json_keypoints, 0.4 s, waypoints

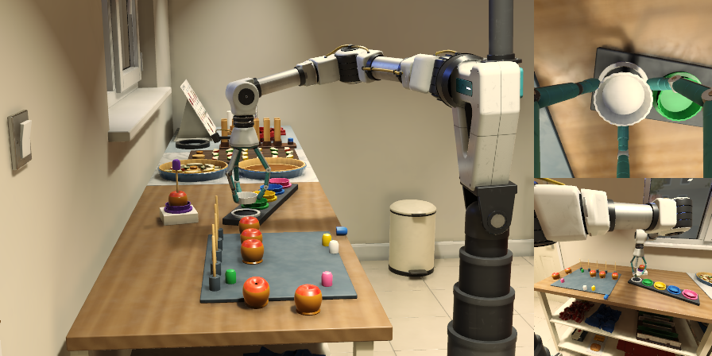R 572 -410 877, 0 0 -100, -62 -79 0, 66, tips 0 -39 199, 34 20 199, -34 20 199. Base. Camera 571 1597 1379, -3 -98 -22, -100 3 -1
{"arm": {"points": [572.1, -410.5, 996.7, 598.9, -376.7, 876.8, 545.9, -444.3, 876.7], "thumb": [0.0, -38.8, 199.3], "index": [34.2, 20.1, 199.1], "middle": [-34.1, 20.1, 199.1]}, "base": [0.0, 0.0, 0.000]}

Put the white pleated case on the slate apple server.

{"arm": {"points": [572.4, -411.1, 984.7, 594.5, -382.4, 864.9, 550.3, -438.6, 864.6], "thumb": [0.0, -33.4, 198.6], "index": [26.2, 15.9, 197.6], "middle": [-26.8, 15.5, 198.0]}, "base": [-0.1, 0.3, 0.000]}
